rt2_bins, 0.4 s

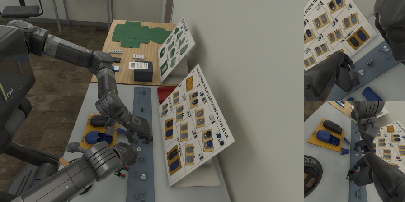R 468 -210 878, 0 0 -100, 37 93 0, 2, tips 15 34 124, 16 57 125, 7 45 63, -10 43 56, -22 41 51. L 535 -78 836, 6 -1 -100, -100 5 -6, 5, tips 17 -32 106, 18 -61 108, 6 -43 74, -10 -40 66, -22 -39 59. Base. Camera 525 -576 1493, 6 76 -65, 100 -2 7

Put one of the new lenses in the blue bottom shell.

0 128 128 128 128 128 128 255 128 128 128 128 128 128 128 128 128 128 128 128 128 128 128 127 124 119 128 128 118 242 128 128 128 128 128 128 128 128 128 128 128 128 128 128 128 128 128 128
